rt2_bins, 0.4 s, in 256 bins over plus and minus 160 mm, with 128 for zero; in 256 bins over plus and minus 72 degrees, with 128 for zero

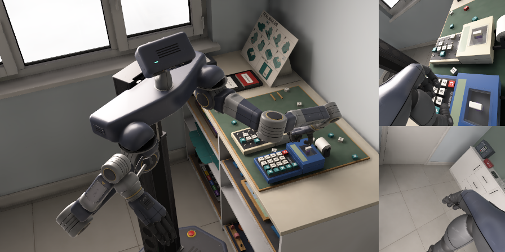R 276 -365 320, 1 0 -100, 100 1 1, 96, tips 15 -12 123, 21 106 124, 4 106 125, -13 107 122, -28 104 102. L 375 429 130, 0 -1 -100, 99 11 0, 20, tips 17 -23 106, 17 -71 107, 6 -43 74, -10 -40 66, -22 -39 59. Base. Camera 940 -962 1406, -50 60 -62, 80 60 -7

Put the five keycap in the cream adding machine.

0 128 128 128 128 128 128 0 128 128 128 128 128 128 128 128 128 128 128 128 128 128 128 124 192 114 128 128 65 203 128 128 128 128 128 128 128 128 128 128 128 128 128 128 128 128 128 128
